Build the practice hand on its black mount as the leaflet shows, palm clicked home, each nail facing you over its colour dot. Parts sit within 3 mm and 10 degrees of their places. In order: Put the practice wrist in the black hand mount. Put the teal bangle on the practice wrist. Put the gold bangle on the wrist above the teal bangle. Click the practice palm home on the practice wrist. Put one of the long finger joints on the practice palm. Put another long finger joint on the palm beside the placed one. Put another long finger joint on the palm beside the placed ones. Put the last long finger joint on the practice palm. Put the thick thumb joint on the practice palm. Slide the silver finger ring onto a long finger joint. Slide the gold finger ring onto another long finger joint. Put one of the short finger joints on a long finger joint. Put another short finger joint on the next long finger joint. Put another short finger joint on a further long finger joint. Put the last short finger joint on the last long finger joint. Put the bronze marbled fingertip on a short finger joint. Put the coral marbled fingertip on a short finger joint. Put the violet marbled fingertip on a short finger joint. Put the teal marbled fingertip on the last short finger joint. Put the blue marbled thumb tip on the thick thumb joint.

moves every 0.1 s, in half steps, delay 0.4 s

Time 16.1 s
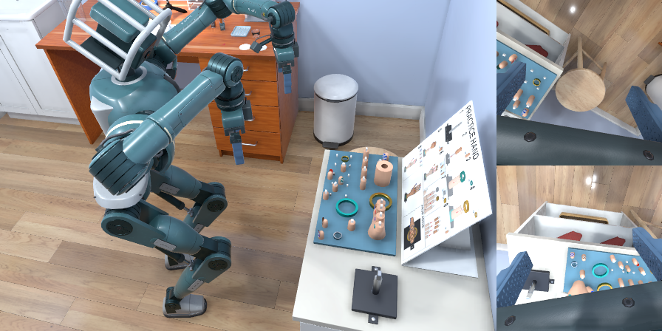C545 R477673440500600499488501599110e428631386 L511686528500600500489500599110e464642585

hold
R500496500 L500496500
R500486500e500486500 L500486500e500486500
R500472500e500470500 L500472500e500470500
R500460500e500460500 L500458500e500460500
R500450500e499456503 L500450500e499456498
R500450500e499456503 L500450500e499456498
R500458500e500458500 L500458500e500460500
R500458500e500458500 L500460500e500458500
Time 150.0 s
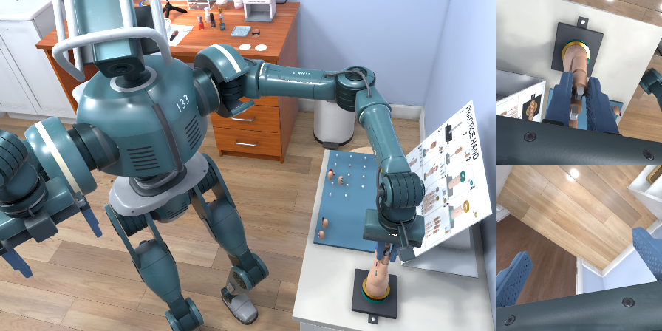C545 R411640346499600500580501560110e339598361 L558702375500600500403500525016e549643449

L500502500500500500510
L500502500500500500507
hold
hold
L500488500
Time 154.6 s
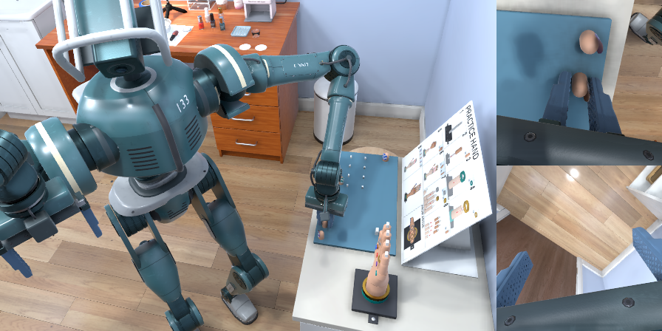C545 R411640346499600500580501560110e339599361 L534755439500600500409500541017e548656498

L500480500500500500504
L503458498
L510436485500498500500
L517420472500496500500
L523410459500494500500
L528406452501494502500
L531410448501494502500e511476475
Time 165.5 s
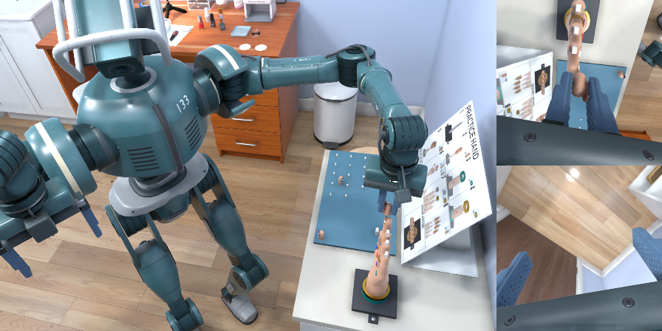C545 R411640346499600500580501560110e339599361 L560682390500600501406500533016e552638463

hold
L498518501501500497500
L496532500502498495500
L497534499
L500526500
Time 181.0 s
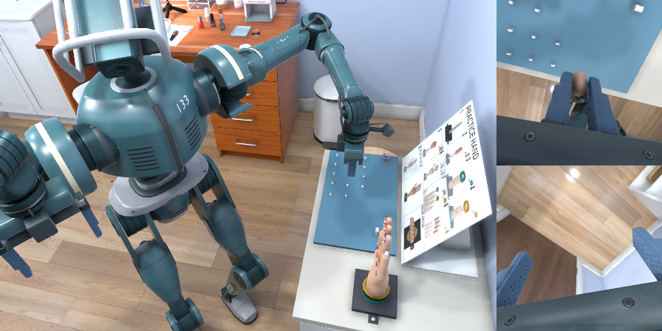C545 R411640346499600500580501560110e339599361 L553716453500600500475500403016e535645524

L505444415498548501500e533484417
L505446412498550501500e529486413
L505452410500548500500e523486411
L505452407499548498500e517480408
L504456408499548498500
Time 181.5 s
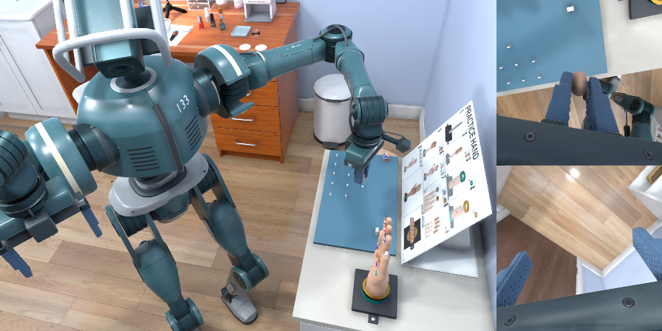C545 R411640346499600500580501560110e339599361 L555699430500600501433501425016e547645504

L504462406500550500500
L505470403500550500500
L505478399499548498500
L504500406499548498500
L506528416497546499500
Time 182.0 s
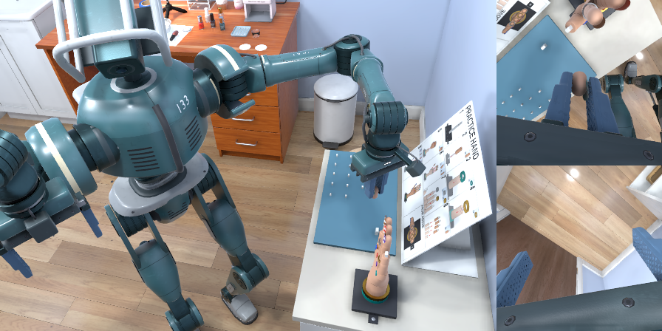C545 R411640346499600500580501560110e339599361 L556685405500600501407500464016e553640479

L505546440497540499500
L504548470499530498500
L502538492499518498500
hold
L500504500
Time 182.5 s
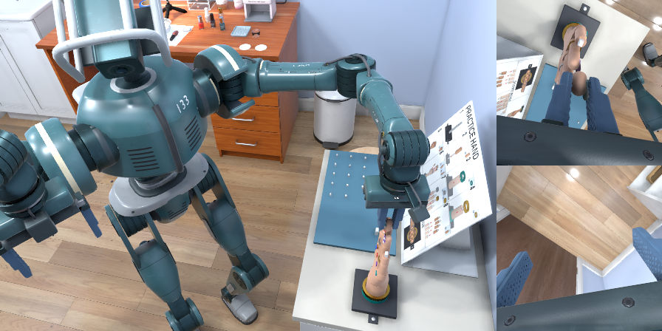C545 R411640346499600500580501560110e339599361 L558682379500600501400500510016e549638452

hold
hold
L499516503
L499532503501498497500
L498534501
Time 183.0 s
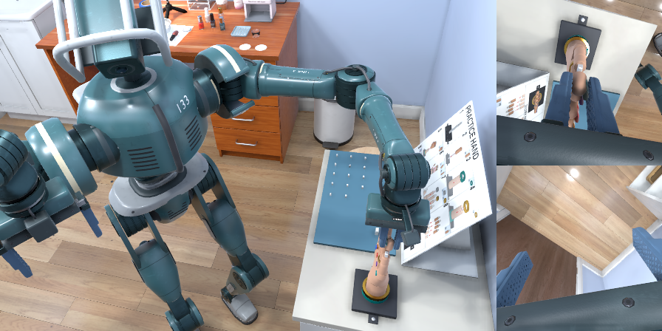C545 R411640346499600500580501560110e339599361 L558690375501600500403501525016e549641449

L498526501
L500520500
L502514499
L500508500
L500502500
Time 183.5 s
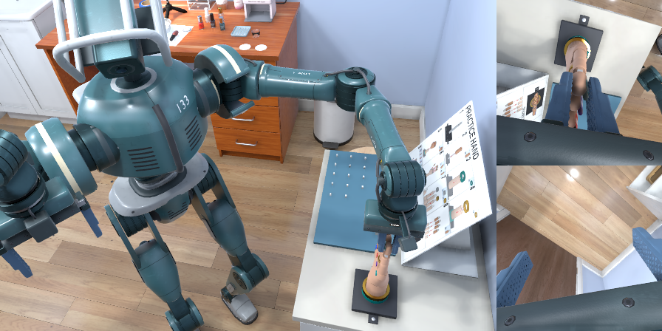C545 R411640346499600500580501560110e339599361 L558695375502600501403502524016e549643449

hold
hold
L500502500500500500510
L500502500500500500507
hold
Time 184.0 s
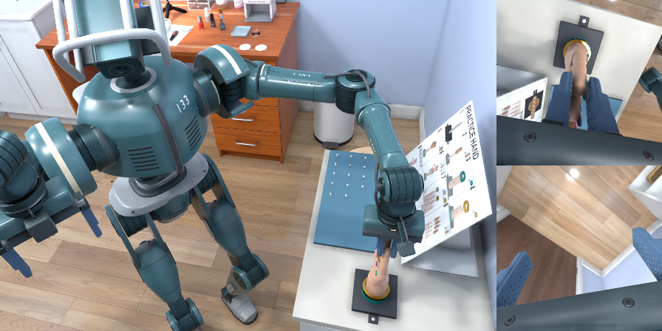C545 R411640346499600500580501560110e339599361 L558698375502600501403502524016e549645449

hold
L500496500
L500478500
L500456504
L505438520500494500500
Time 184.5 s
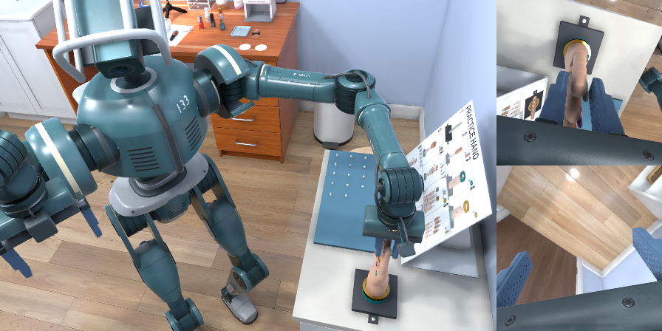C545 R411640346499600500580501560110e339599361 L558698375502600501403502524023e549645449

L510434542500486500500
L519456570500482500500
L526484591500482500510
L528506599501484502500e513502596
L528520599501482502500e506504600
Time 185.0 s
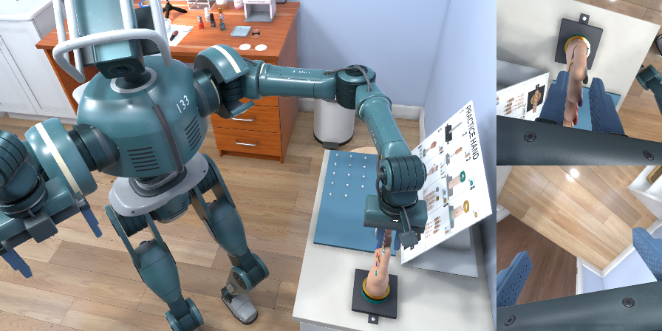C545 R411640346499600500580501560110e339599361 L558689377502600501403502522023e549641451

L527530597500482500500
L527534597500482500500
L527538597501482502500
L527540593501484502500
L527542593500484500500
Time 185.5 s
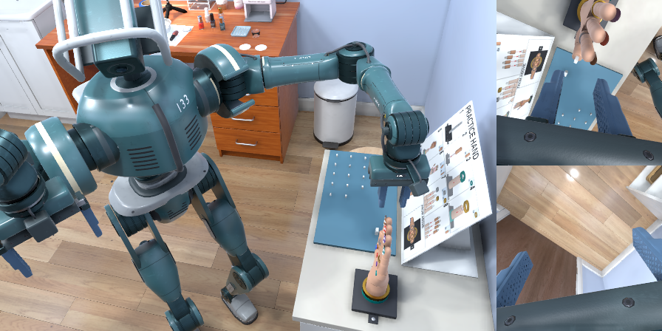C545 R411640346499600500580501560110e339599361 L565686401502600500400502506033e553640474

L527544593500482500500
L526546591501482502500
L525546589501482502500
L526548591500482500500
L526550591500484500500
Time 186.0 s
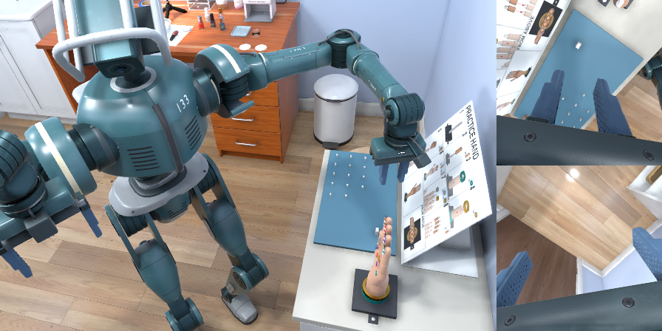C545 R411640346499600500580501560110e339599361 L572697428501600500401501489033e549644499

L527552588500482500500
L526550586500482500500
L525552589502482499500
L524554587500482500500
L525554585500482500500e481500524
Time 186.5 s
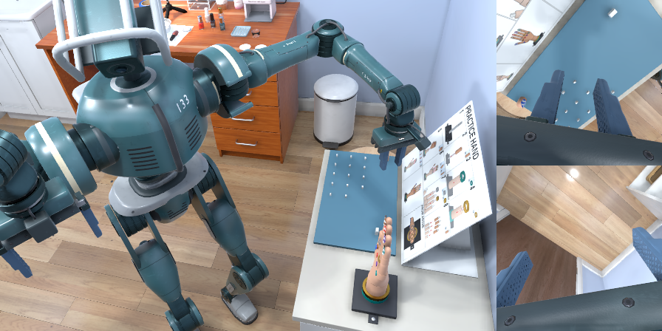C545 R411640346499600500580501560110e339599361 L578710453500600500404500472033e540645516

L526556586500484500500e486502520
L525558585500484500500e491502512
L525558585500482500500
L525560580499482498500
L522560575499484498500
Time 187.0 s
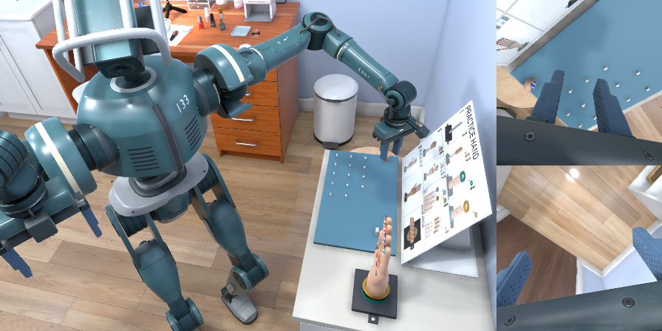C545 R411640346499600500580501560110e339599361 L585725477500600501410500456033e534644525

L515548556502488499500
L511534535502492499500
L506520515
L502506503500498500500
hold
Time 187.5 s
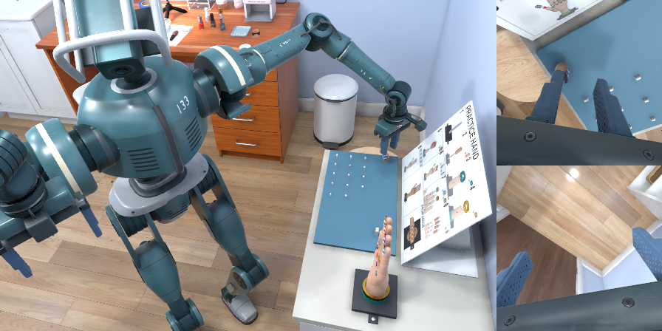C545 R411640346499600500580501560110e339599361 L591741500500600500419500442033e534645524

hold
hold
L500500500
hold
L497502499
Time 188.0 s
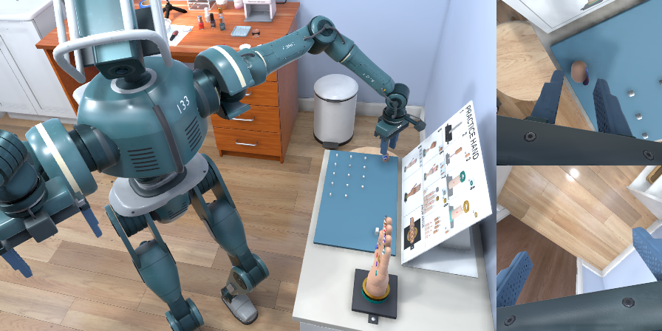C545 R411640346499600500580501560110e339599361 L593746505500600500421500439033e536647522

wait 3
L499514503
L497526504
L499534503
L501534502
L500526500500498500500
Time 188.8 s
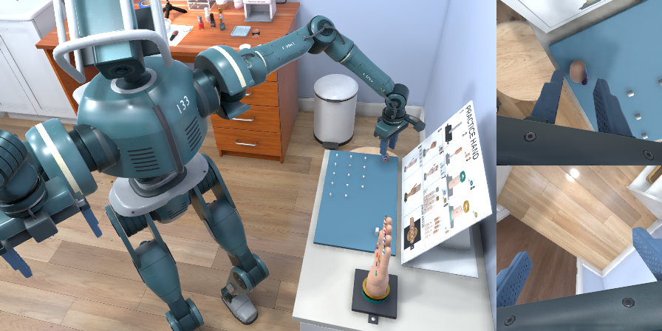C545 R411640346499600500580501560110e339599361 L593747505500600500421500439033e536646522

L500516500
L500508500
hold
hold
L500500500500500500482
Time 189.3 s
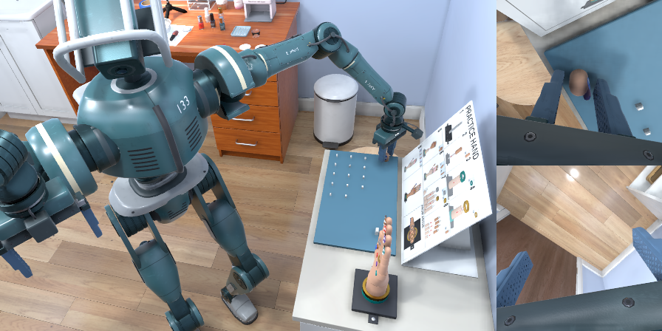C545 R411640346499600500580501560110e339599361 L592755505500600500421500438033e539649518

hold
hold
hold
L500496500
L499482498499502498493
L498466492499504498504
